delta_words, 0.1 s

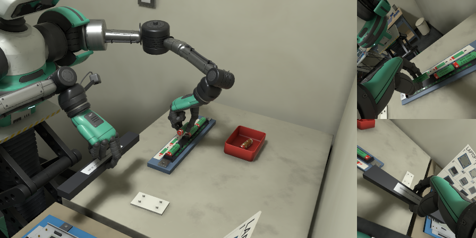R -156 539 744, -1 100 1, 89 1 -46, 30, tips 16 22 124, 24 67 125, 6 67 125, -10 43 55, -22 42 51. L 50 568 978, -1 100 -1, 90 0 -43, 12, tips 15 -31 124, 25 -58 125, 6 -59 125, -10 -42 56, -22 -42 51. Base. Camera 651, 3 48 88, 100 -6 0

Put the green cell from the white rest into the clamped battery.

R right 0 close 15t503529491i498486495m499487495r500500500l500500500 L right 1 down 12 away 3 tipaway 0 close 12t503473489i497515494m499513494r500500501l501500500 B500500500
